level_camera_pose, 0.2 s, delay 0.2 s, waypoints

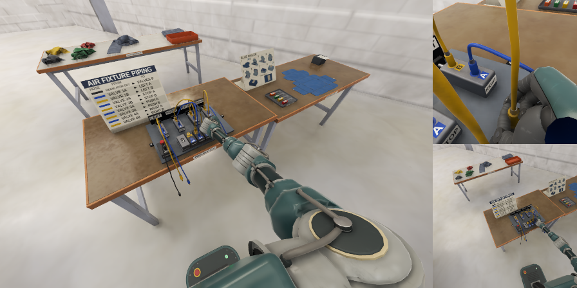R -55 648 704, -43 76 48, 74 0 67, 0, tips 19 39 106, 20 48 107, 7 45 62, -10 43 56, -22 42 51. Base. Head -23 50. Camera 1562, 0 77 63, 100 0 0
R486662426457576548574500567000t500500500i500500500m500500500r500500500l500500500 B500500500 E500500

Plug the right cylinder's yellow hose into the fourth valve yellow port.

R488661425457577547575501567017t498486501i496524500m499499513r500497509l501497508 B500500499 E500499
